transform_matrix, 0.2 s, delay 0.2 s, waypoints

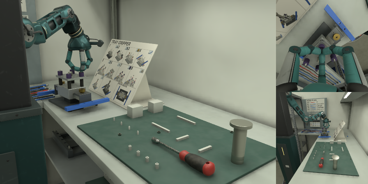R 385 -401 151, 0 0 -100, -37 93 0, 5, tips 0 -12 137, 9 5 137, -8 5 137. Base. Camera -711 -10 361, 82 -51 -26, -53 -85 0
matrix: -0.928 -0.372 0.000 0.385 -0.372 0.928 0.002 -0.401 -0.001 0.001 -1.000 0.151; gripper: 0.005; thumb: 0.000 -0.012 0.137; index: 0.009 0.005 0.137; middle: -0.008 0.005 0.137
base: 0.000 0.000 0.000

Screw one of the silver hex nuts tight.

matrix: -0.880 0.475 0.002 0.384 0.475 0.880 0.006 -0.401 0.001 0.007 -1.000 0.149; gripper: 0.000; thumb: 0.000 -0.008 0.135; index: 0.006 0.003 0.134; middle: -0.004 0.003 0.134
base: 0.001 0.000 0.000
